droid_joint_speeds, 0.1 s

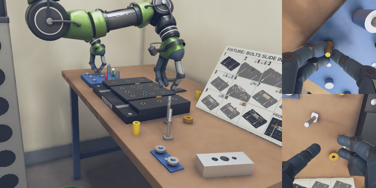R joints 2 -14 116 -39 -92 -106, 382 -298 173, 0 0 -100, -17 99 0, 26, tips 0 -22 146, 12 21 146, -12 21 146. L joints 43 -4 86 40 -87 82, 377 401 52, 0 -1 -100, 63 -77 1, 1, tips 0 9 145, 12 -12 147, -12 -5 145. Torso joints 795. Base. Camera -80 -953 413, 46 83 -33, 88 -47 5

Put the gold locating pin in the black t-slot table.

[0.00, 0.00, 0.00, 0.00, 0.00, 0.00, 0.79, 0.000, 0.000, 0.000, 0.000, 0.000, 0.000, 0.000, 0.000, 0.000, 0.00, 0.00, 0.00, 0.00, 0.00, 0.00, 1.00, 0.000, 0.000, 0.000, 0.000, 0.000, 0.000, 0.000, 0.000, 0.000, 0.000, 0.000, 0.000, 0.00]
